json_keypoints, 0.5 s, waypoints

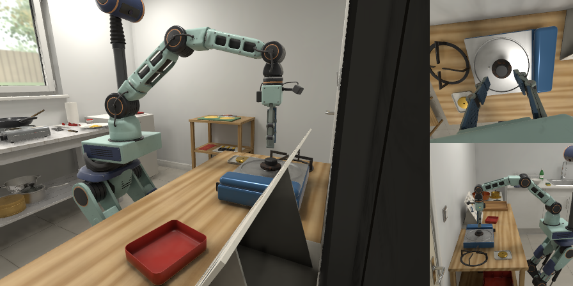R 654 6 172, 1 0 -100, 5 -100 0, 66. Base. Camera 753 -789 354, -35 91 -24, 93 36 -2
{"arm": {"points": [652.2, 5.9, 292.4, 651.8, 48.5, 172.3, 655.9, -37.2, 172.6]}, "base": [0.0, 0.0, 0.000]}

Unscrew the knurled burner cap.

{"arm": {"points": [654.1, 1.8, 272.7, 655.7, 44.7, 152.7, 652.9, -41.0, 152.7]}, "base": [0.0, -0.1, 0.000]}
